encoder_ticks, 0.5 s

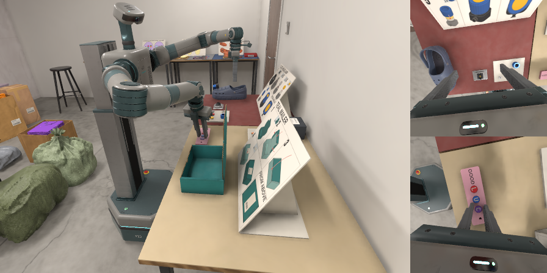R joints 95 63 -104 133 -95 67 1, 464 -247 854, 9 24 -97, 93 -36 0, 29. L joints 106 41 -92 94 -77 97 -126, 627 241 1030, 0 0 -100, 0 -100 0, 128. Torso joints 632. Base. Camera 599 -1240 1367, -11 88 -46, 99 10 -4
3132,2767,861,3559,966,2806,2059,29,3252,2511,1001,3122,1167,3155,619,128,632,0,0,2048

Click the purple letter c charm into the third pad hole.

3174,2651,825,3531,991,2944,2139,29,3252,2512,1001,3125,1167,3154,620,128,633,0,0,2048
